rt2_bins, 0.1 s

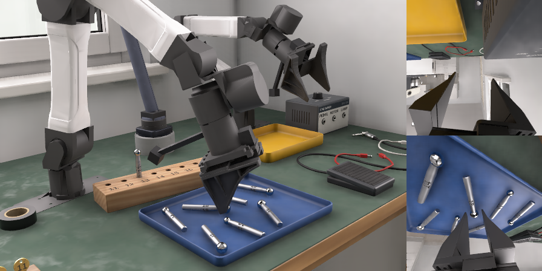R 369 -192 23, 30 17 -94, -49 87 0, 31. L 284 305 126, 85 -13 -50, 27 94 21, 75. Camera 832 -766 357, -63 72 -28, 76 65 -3

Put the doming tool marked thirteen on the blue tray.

0 125 128 143 129 126 126 149 128 128 128 128 128 128 0
